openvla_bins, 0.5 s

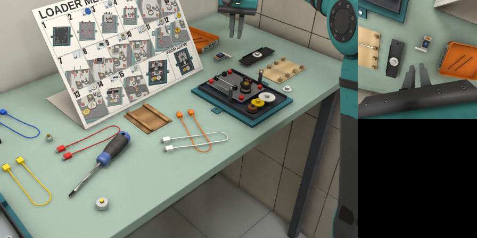R 178 -268 1241, 1 79 61, -96 -16 22, 13. Base. Camera 1460, 0 -80 -61

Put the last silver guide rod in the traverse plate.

164 150 102 128 71 85 29 128 128 128
